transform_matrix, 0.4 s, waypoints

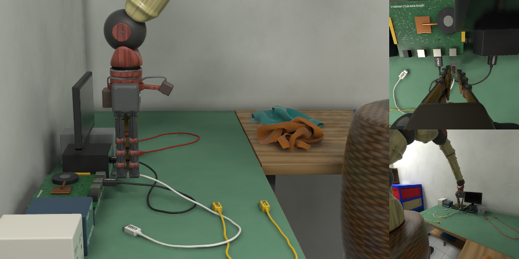R 502 402 63, 0 1 -100, 71 -70 0, 16. Base. Camera -336 1111 432, 65 -71 -26, -74 -68 0
matrix: 0.701 0.713 0.000 0.502 0.713 -0.701 0.006 0.402 0.004 -0.004 -1.000 0.063; gripper: 0.016
base: 0.000 0.000 0.000

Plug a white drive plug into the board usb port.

matrix: 0.701 0.713 0.000 0.509 0.713 -0.701 0.005 0.411 0.003 -0.004 -1.000 0.063; gripper: 0.000
base: -0.001 0.000 0.000
